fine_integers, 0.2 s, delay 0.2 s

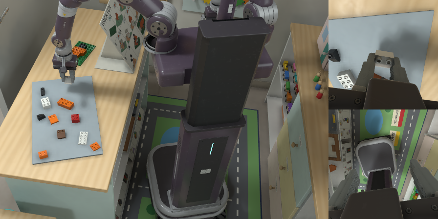R 329 -119 958, 0 0 -100, 0 -100 0, 94. L 195 561 854, 0 0 -100, -23 -97 0, 30. Base. Camera -1070 444 2065, 64 -17 -75, -18 -98 6
32878,-11932,95840,31391,1,-17,9400,19467,56135,85410,31204,-3626,-36,3029,0,0,0

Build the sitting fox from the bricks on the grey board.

32873,-11934,95834,31395,1,-6,9400,29571,55233,85288,30824,-6125,75,2029,1,-4,-3
